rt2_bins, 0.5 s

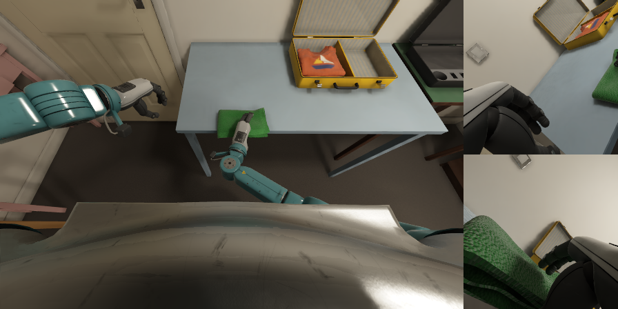R 502 -53 2, 67 -25 -69, 65 -24 72, 84, tips 15 -3 124, 21 96 126, 4 96 125. L 451 228 178, 24 -10 -97, -89 38 -26, 28, tips 15 -25 124, 21 -68 125, 4 -69 125. Base. Head 1 66. Camera 130 1 554, 41 0 -91, 1 -100 0

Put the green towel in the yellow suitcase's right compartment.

0 126 128 132 128 128 128 77 128 136 128 128 122 128 128 121 128 128 128 128 128 128 128 180 128 128 128 128 128 128 128 128 128 128 128 128 128 128
